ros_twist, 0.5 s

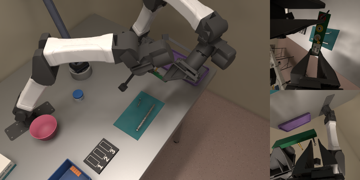R 301 134 1001, -43 76 -49, -90 -30 32, 20. L 384 145 964, -11 -71 -70, -23 70 -67, 25. Camera 710 -277 1604, -46 38 -80, 69 73 -4

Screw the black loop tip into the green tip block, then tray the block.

right_twist: {linear: {x: 0.003, y: 0.003, z: -0.005}, angular: {x: 0.01, y: 0.00, z: 0.00}}
right_gripper: {position: 0.020}
left_twist: {linear: {x: 0.000, y: 0.001, z: -0.001}, angular: {x: 0.00, y: 0.00, z: 0.00}}
left_gripper: {position: 0.015}
